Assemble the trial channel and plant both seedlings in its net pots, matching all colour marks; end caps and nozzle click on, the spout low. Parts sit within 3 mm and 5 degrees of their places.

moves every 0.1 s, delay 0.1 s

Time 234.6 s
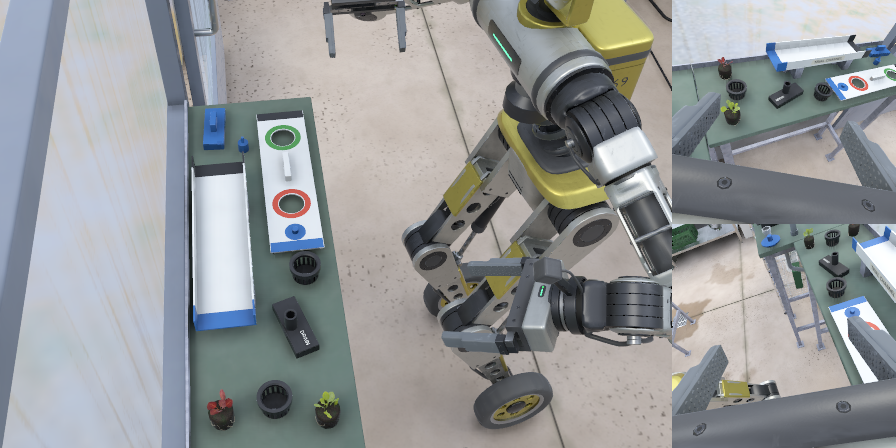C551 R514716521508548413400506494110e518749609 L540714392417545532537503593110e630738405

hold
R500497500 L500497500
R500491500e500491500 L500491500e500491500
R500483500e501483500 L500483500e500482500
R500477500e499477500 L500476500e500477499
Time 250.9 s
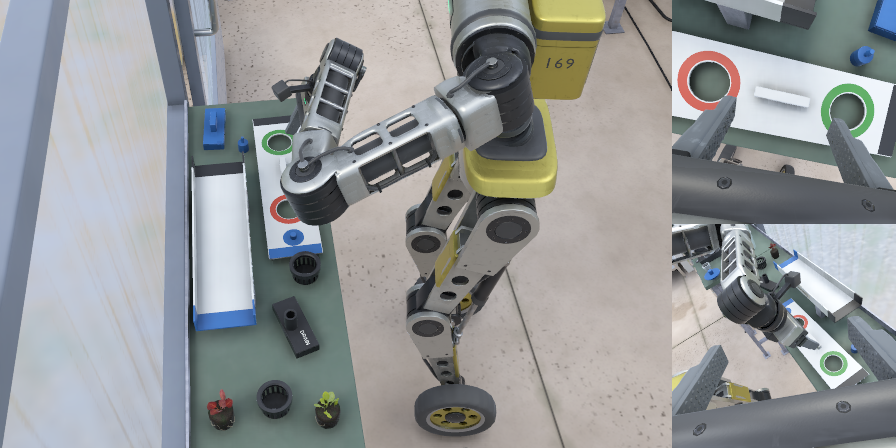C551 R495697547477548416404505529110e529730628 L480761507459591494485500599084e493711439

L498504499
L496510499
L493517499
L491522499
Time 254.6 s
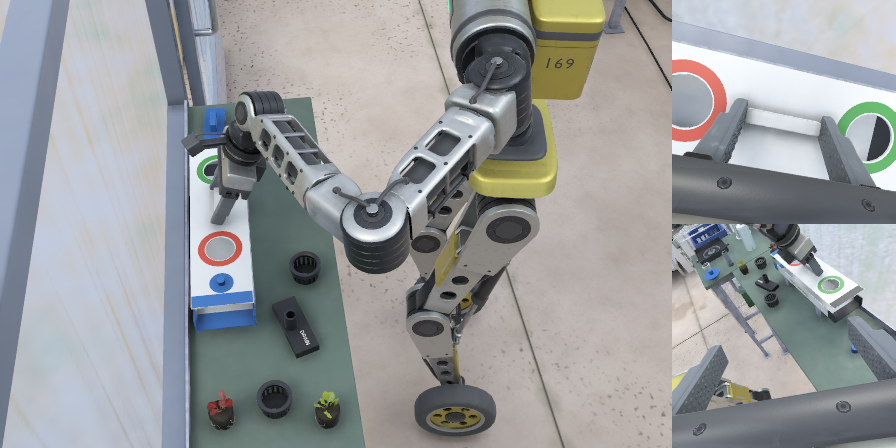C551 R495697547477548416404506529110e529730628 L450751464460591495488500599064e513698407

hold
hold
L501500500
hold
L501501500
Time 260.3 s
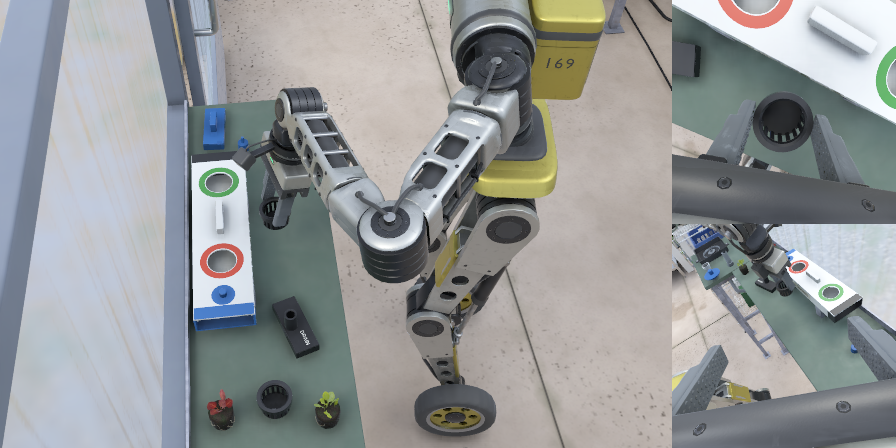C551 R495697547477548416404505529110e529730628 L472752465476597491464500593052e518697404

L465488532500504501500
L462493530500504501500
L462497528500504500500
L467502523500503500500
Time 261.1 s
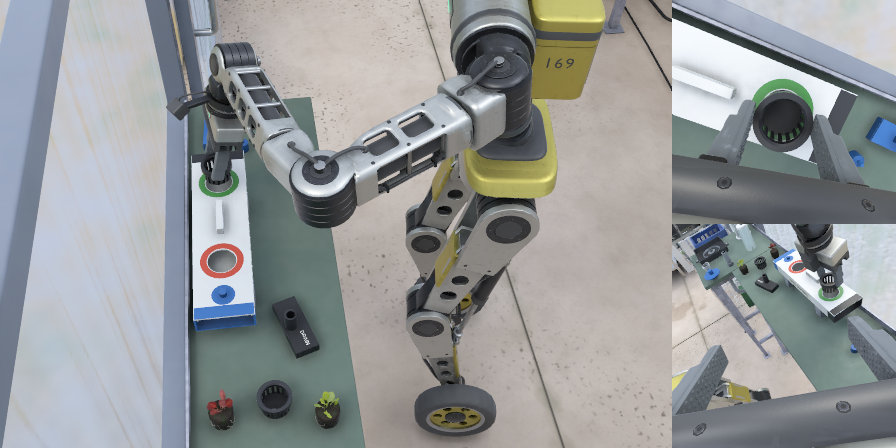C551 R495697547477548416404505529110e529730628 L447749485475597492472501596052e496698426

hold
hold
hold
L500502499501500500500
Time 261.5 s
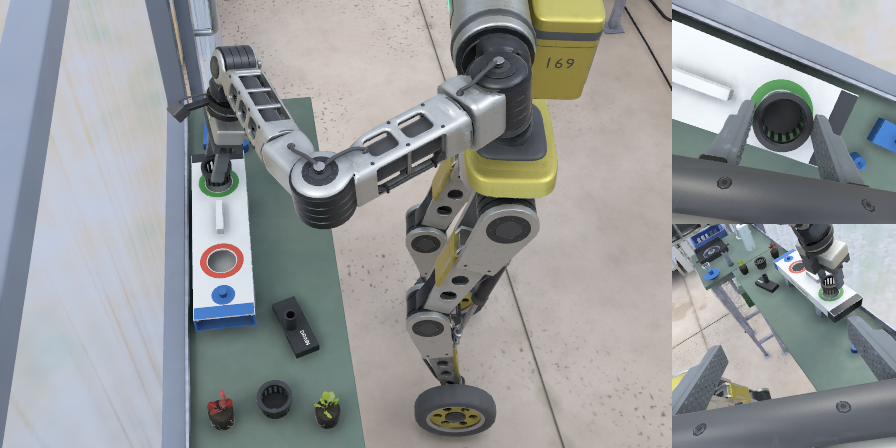C551 R495697547477548416404505529110e529730628 L447750485475597492473501596052e496698427

L500504499
L500506500
L500509500
L500513500
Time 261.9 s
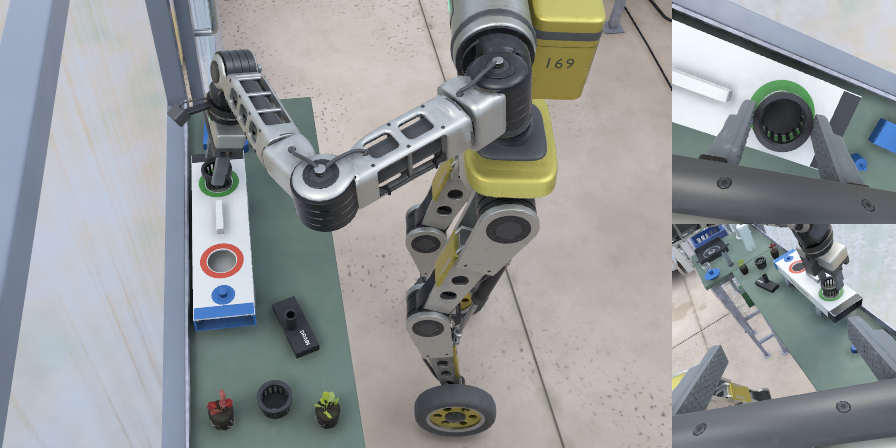C551 R495697547477548416404506529110e529730628 L447752485475597493473500596052e496699426

L500516500
L500513500
L500508500500500500513
L500504500
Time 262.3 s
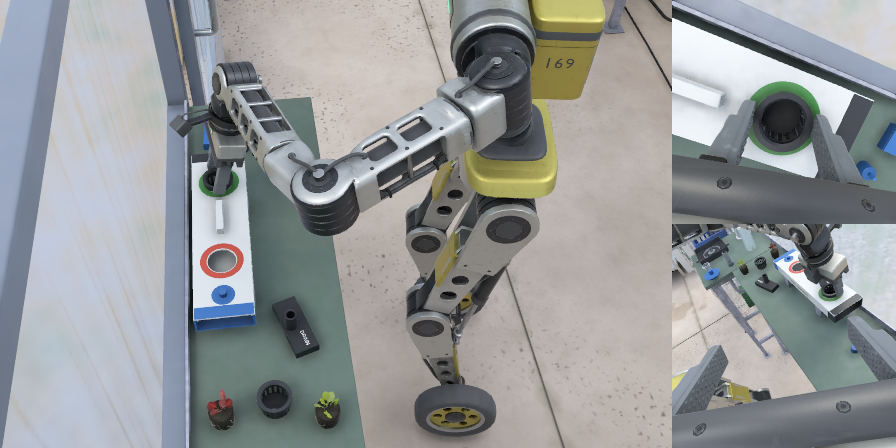C551 R495697547477548416404506529110e529730628 L447758485475597493473500596052e497702426

hold
hold
L501498500
L502493500
L503487502
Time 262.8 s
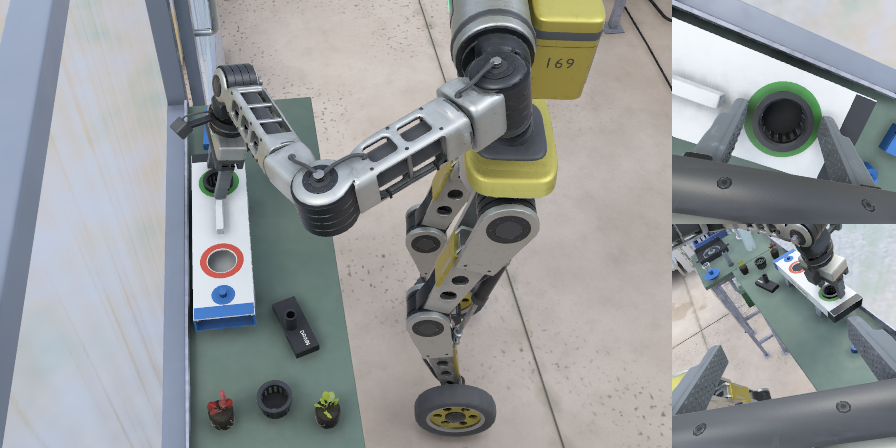C551 R495697547477548416404505529110e529730628 L447759485475597493473500596065e497702426

L504483505500500501500
L505482511500501503493
L504488524499503506500e491493513
L501497536498504510500
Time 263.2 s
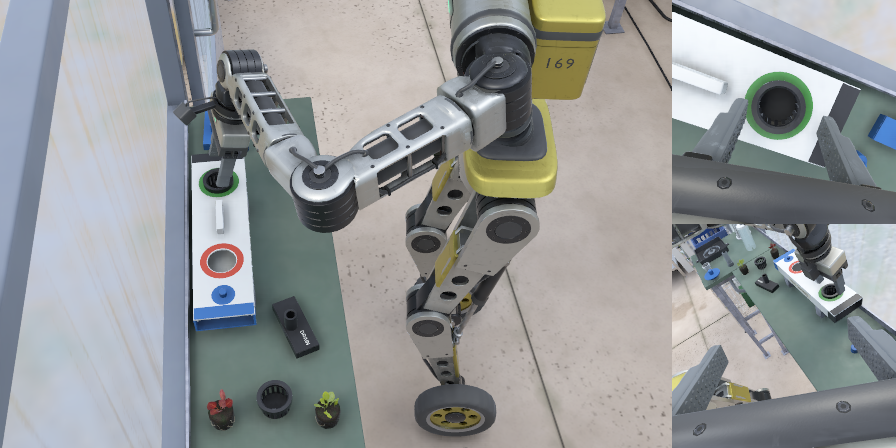C551 R495697547477548416404505529110e529730628 L449752488473596494474499596057e496700427

L499505544497505512500
L499509548497505514500
L499512549498505515500
L498513549498506514500
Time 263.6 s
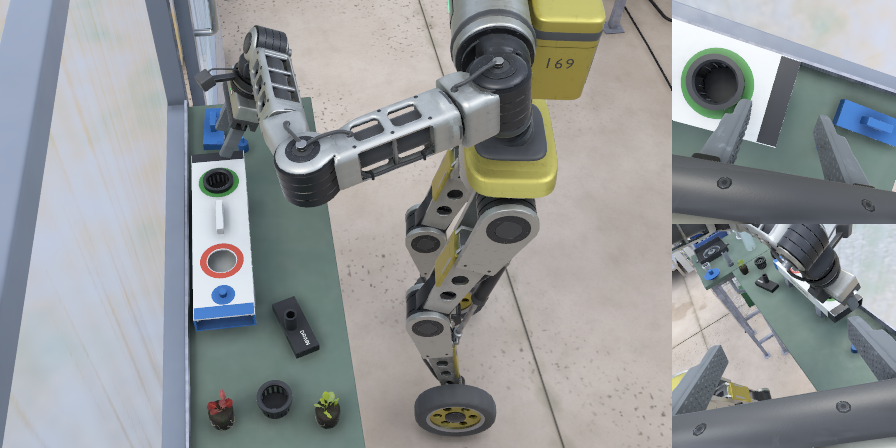C551 R495697547477548416404506529110e529730628 L449753506456589492480499598058e490701440

L498514548498506514500
L498514546498505514500
L499512539498505512500
L500510531499504509500
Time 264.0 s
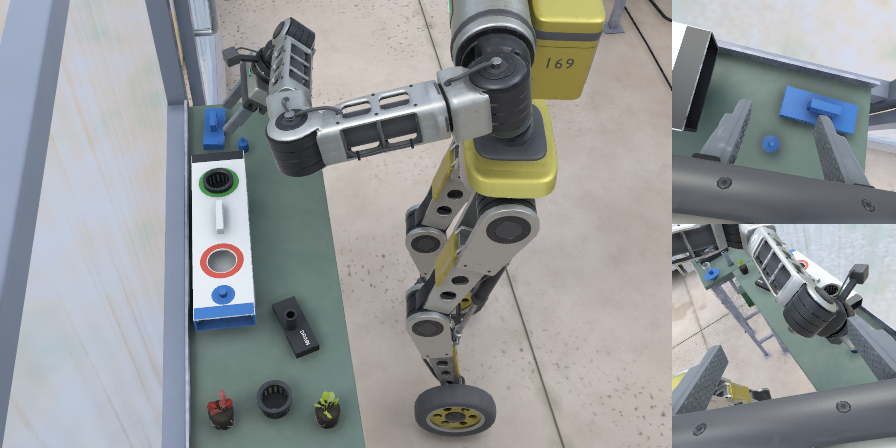C551 R495697547477548416404505529110e529730628 L448759527437577494489499599058e487706459

L500507521499502506500
L499504513499502504500
L499502506500501502500
hold
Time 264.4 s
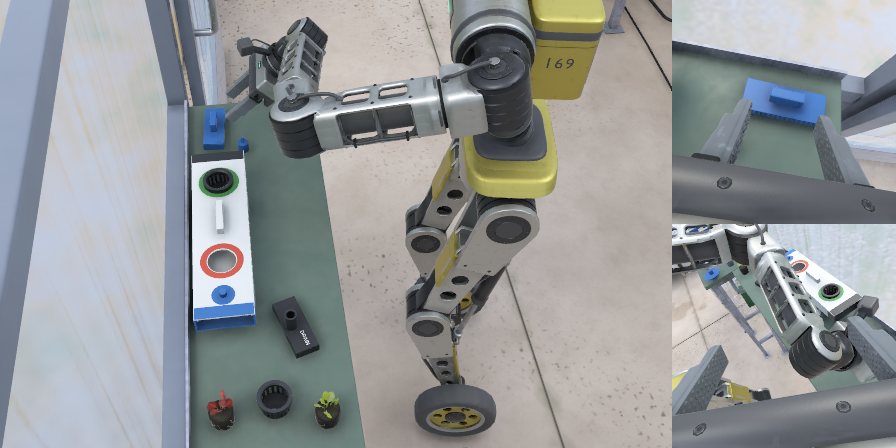C551 R495697547477548416404505529110e529730628 L448762538429570495493500600058e487709470

hold
hold
L497503499e499496500
L493507499e500499501
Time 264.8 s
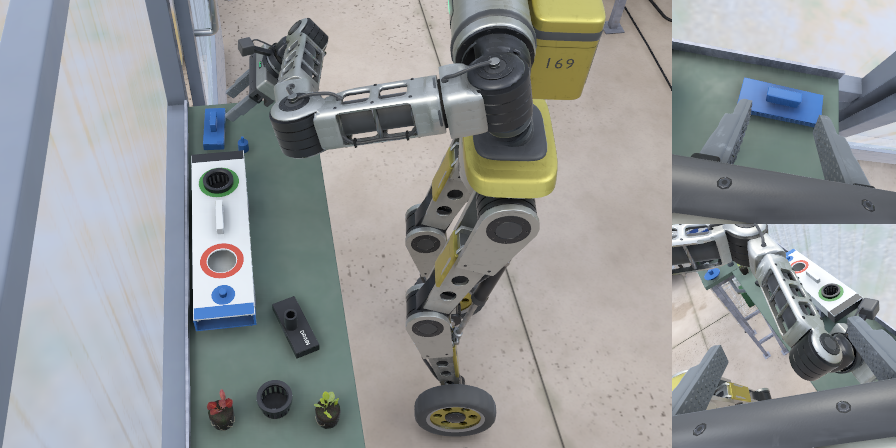C551 R495697547477548416404505529110e529730628 L448763538429570496493500600058e487710470

L487513499
L483518499
L482517499e500500506
L485514499e499496507
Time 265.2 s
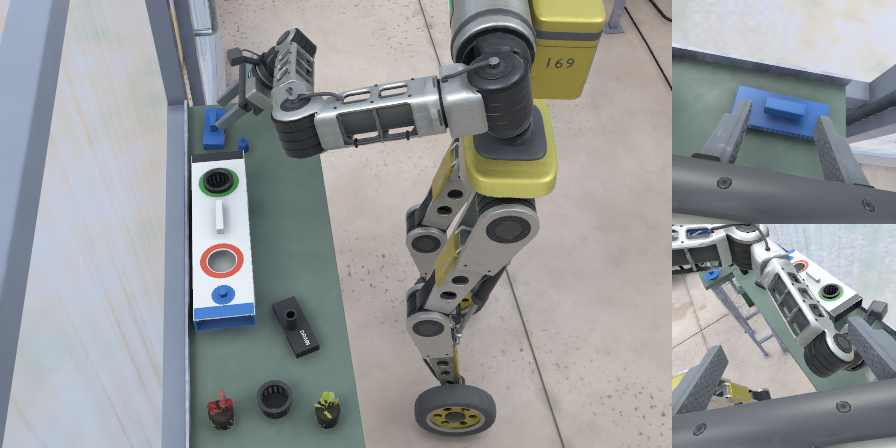C551 R495697547477548416404505529110e529730628 L442769538429570495493500600058e488711471

L490509499e499496505
L494506500e500500503
hold
hold
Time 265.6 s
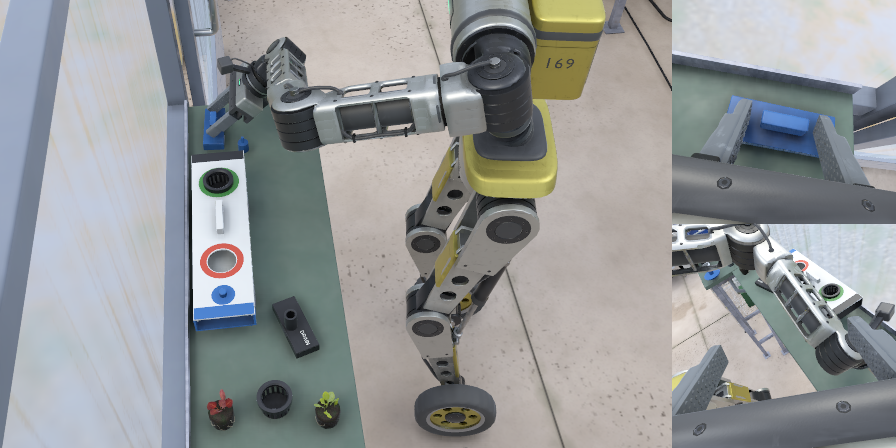C551 R495697547477548416404505529110e529730628 L438773538429570495493500600058e487710473

L500500500499500500460
L500500499499500500460
L500500500500500500460
L500500500500500500490
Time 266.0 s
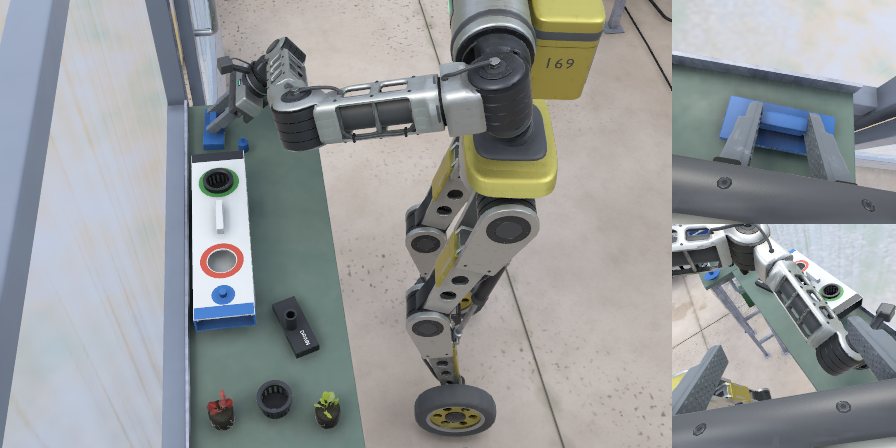C551 R495697547477548416404506529110e529730628 L438773538429570495493500600039e488710473

L500500500500500500490
L500500500500500500490
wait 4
L500493499
L500484497501499500500
L502473490504497497500
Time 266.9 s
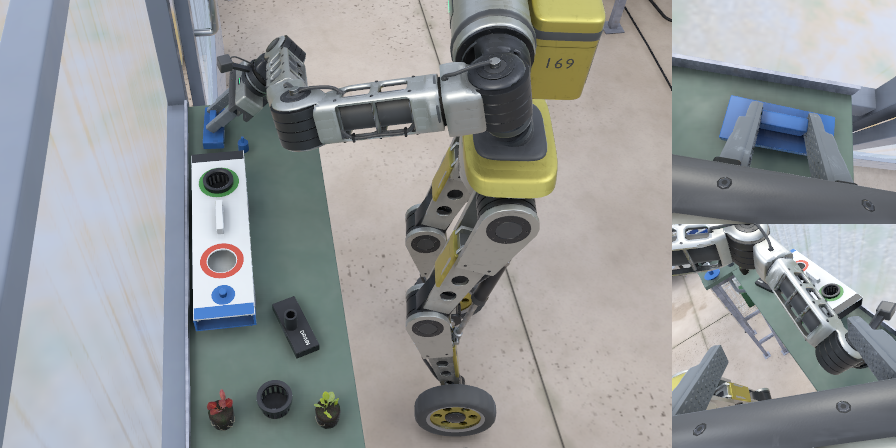C551 R495697547477548416404506529110e529730628 L437770537429570495493500600039e487709473

L504465481507494495500
L505462472509491493500
L507465467510490491500
L508470464511490490500
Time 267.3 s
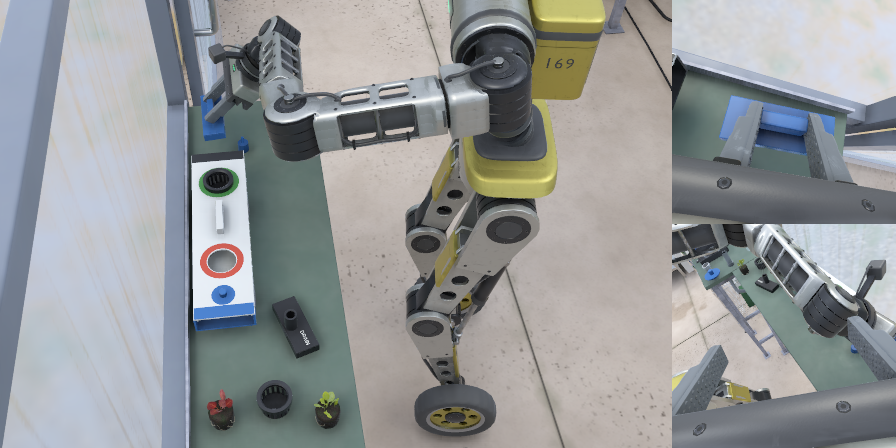C551 R495697547477548415404506529110e529730628 L439755528435576497483490598039e486702461

L508474462511489490500
L508480460511489490500e510490459
L508486458511489491500
L508491457512489491500
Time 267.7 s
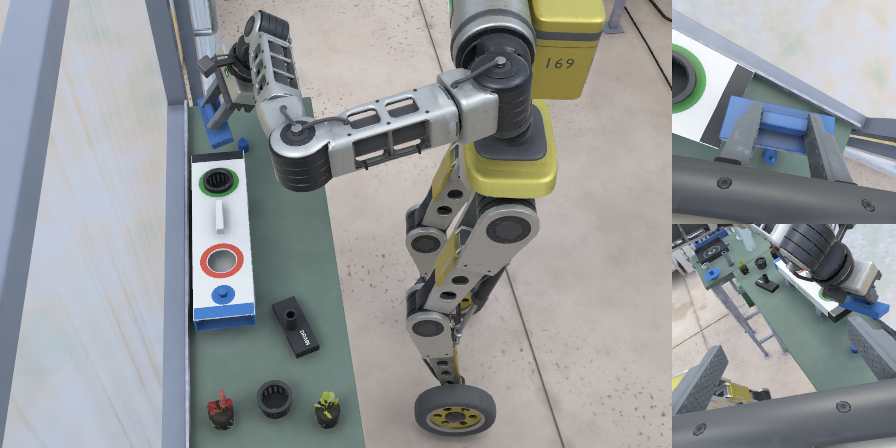C551 R495697547477548415404506529110e529730628 L443745511448585501465477591039e489697442

L508495456512489490500
L508497455511489490500
L509499456511489490500
L509502456511489491500
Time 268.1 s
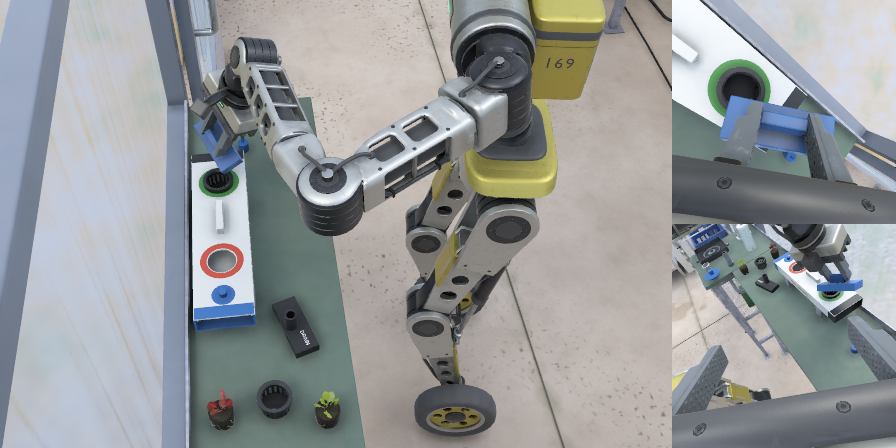C551 R495697547477548415404506529110e529730628 L447743491460591509446468578039e498698423

L508503456511490491500
L508504455511490490500e532497471
L507504455511489490500e532495474
L507504456511489491500
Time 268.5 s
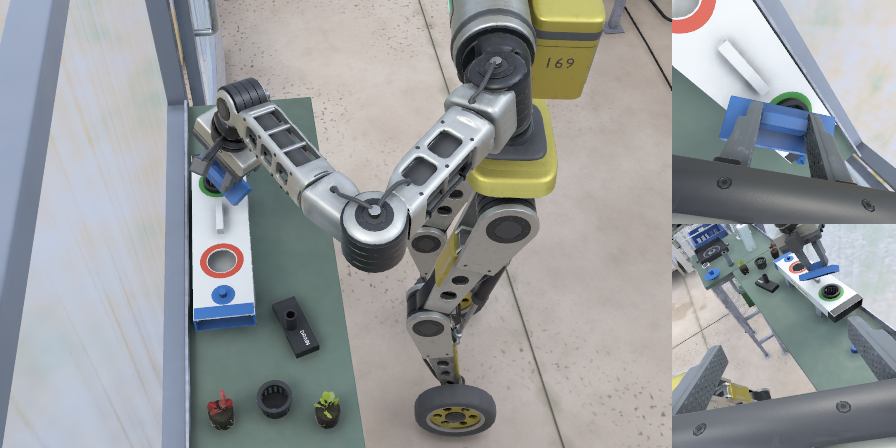C551 R495697547477548415404506529110e529730628 L450744471471594520430465562039e513698408

L507504456511489491500
L507504455511489490500
L507503455511490491500
L507504456511490491500
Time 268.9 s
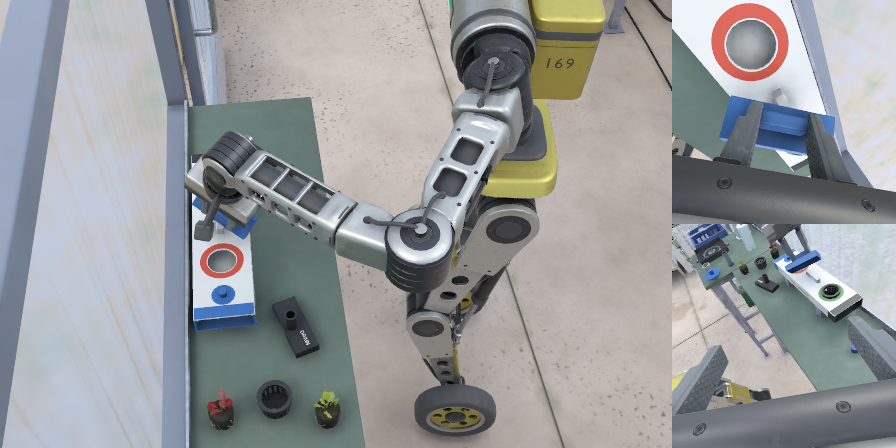C551 R495697547477548415404506529110e529730628 L453746451480593532416467543039e526696399

L506504456511489491500
L506504456511489490500
L507505456511490490500
L507505456511490491500
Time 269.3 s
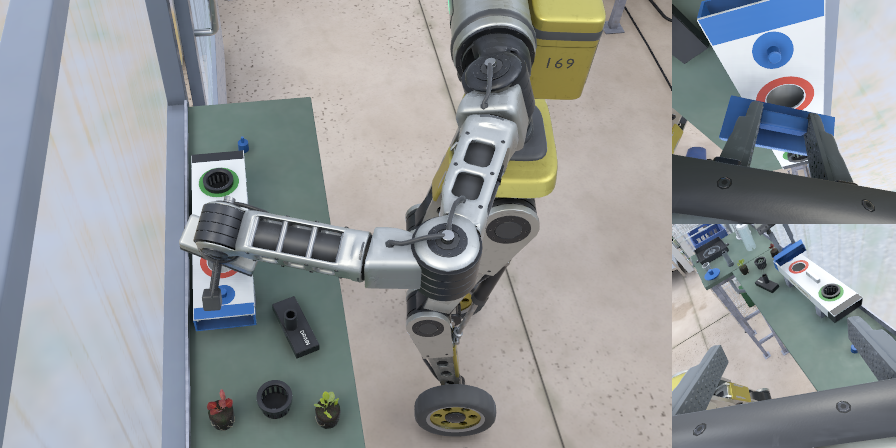C551 R495697547477548416404505529110e529730628 L456747431487588545406475523039e534695396

L506505457511489491500
L506507459511489491500
L505512462511490491500
L503518468510490491500
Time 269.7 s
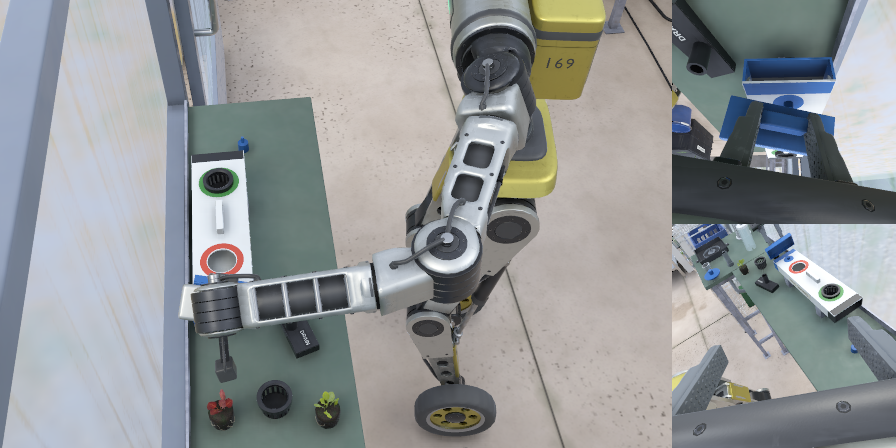C551 R495697547477548416404505529110e529730628 L459750412491580559401486504039e535697396

L501524477509491492500
L499528488507492493500
L497529497505494494500
L497521503503496497500
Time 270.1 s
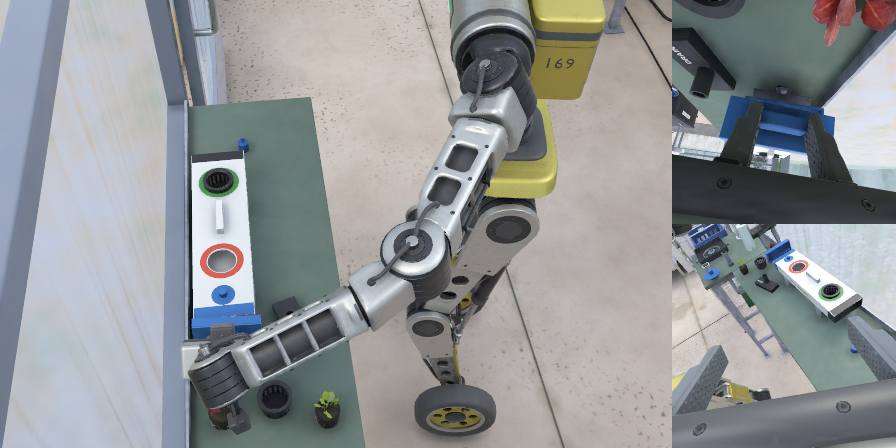C551 R495697547477548416404505529110e529730628 L459761404491573568401498490039e526703400

L497511506
L499503504500500500500
hold
hold
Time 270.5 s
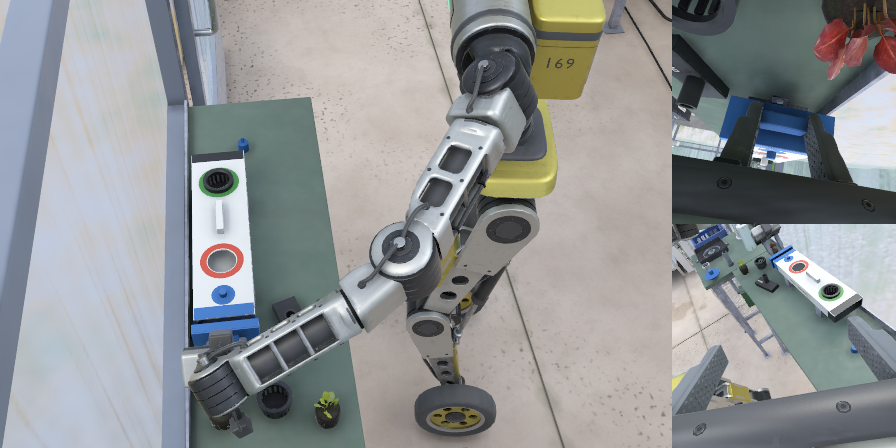C551 R495697547477548416404505529110e529730628 L458765406491572569401500488039e523706403

L500500501499500500500
L499500502
L499499501498500499500
L499499502
L500500505
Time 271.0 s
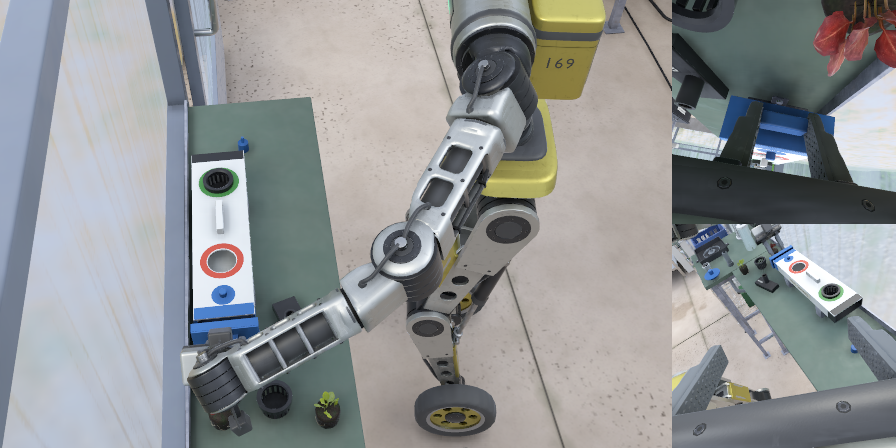C551 R495697547477548416404505529110e529730628 L458765406492573568401500488039e524706402

L500500508
L498499512
L498499515
L498500517
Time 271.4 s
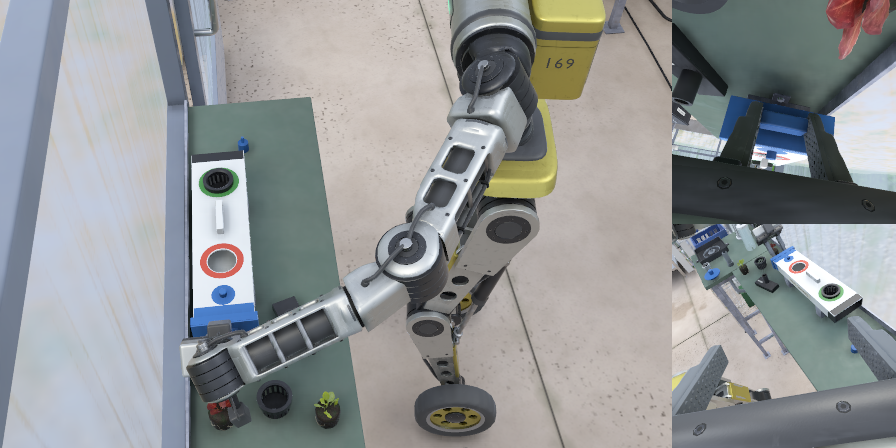C551 R495697547477548416404505529110e529730628 L458765410492573567401500488039e525705401

L498500518500500500500
L497500521
L497500521
R501500504 L498499516
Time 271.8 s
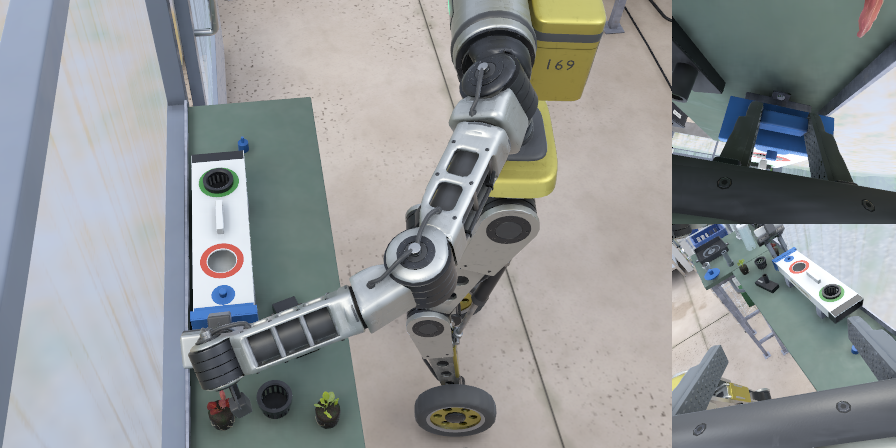C551 R495697546477549416404505529110e529730628 L457765412491575566401500486039e528704400

L499499510
L500499504
L501499499
R499500500 L500499499
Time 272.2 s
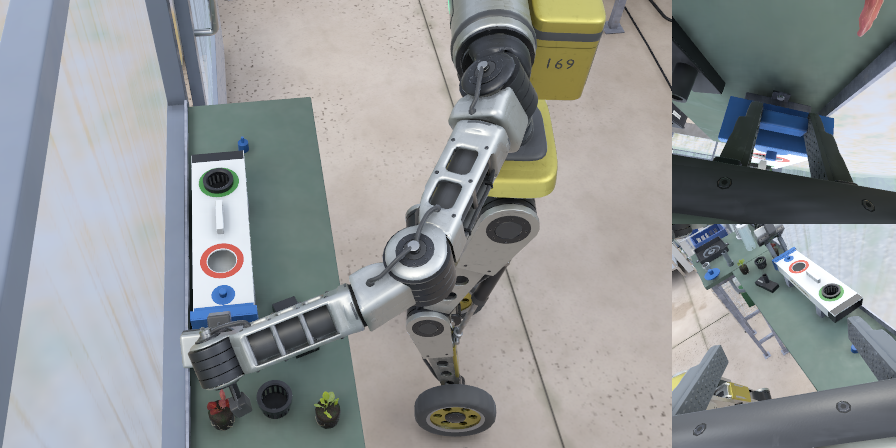C551 R495697547477548416404505529110e529730628 L457765412491575566401500486039e527705400

hold
hold
hold
L500500500500500500500
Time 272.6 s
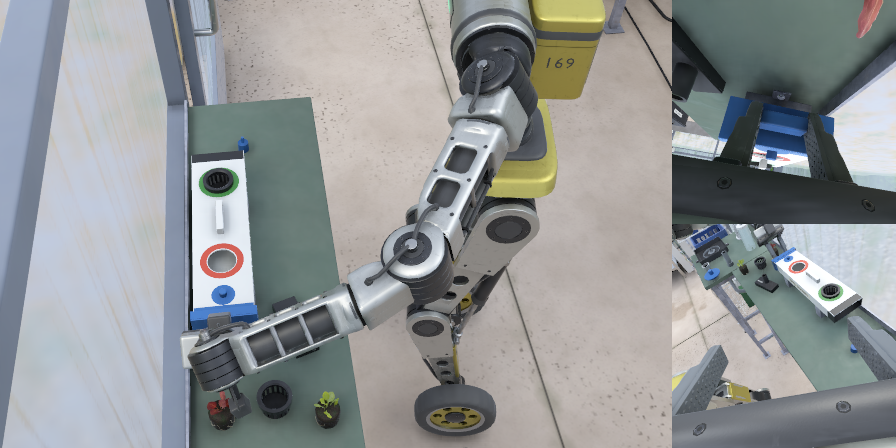C551 R495697547477548416405505529110e529730628 L457765412491574566401500487039e527705400

hold
hold
hold
L500500499500500500516
hold
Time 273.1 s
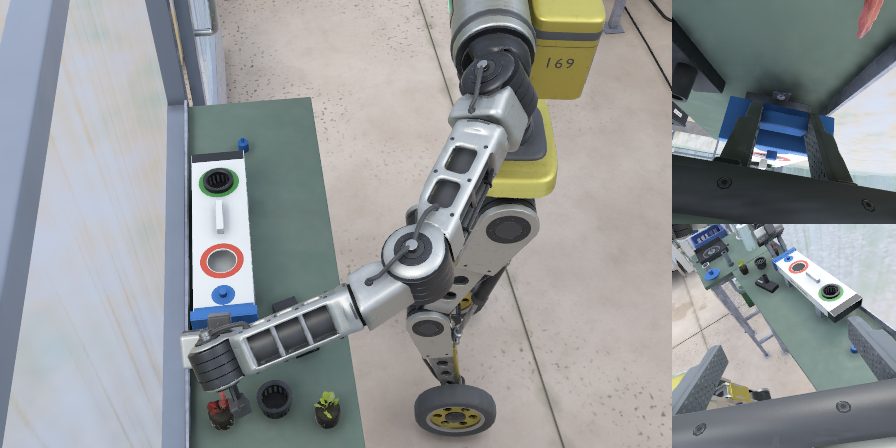C551 R495697547477548416404505529110e529730628 L457765412491574566401500487039e527705400

hold
L501495496501501500500
L502489489
L504484483499502501500
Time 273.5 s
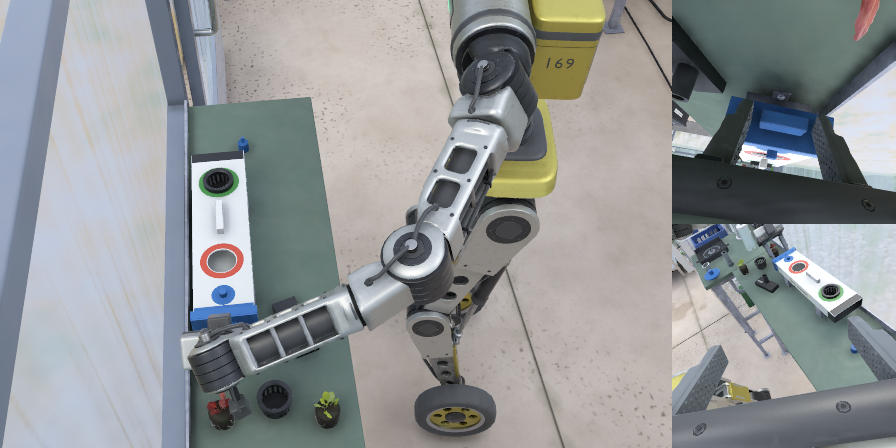C551 R495697547477548416404505529110e529730628 L457765411492574567401500487055e527705400

L506481480496504501500
L509485482492507502500
L511492486488509504515
L511497490487511505500
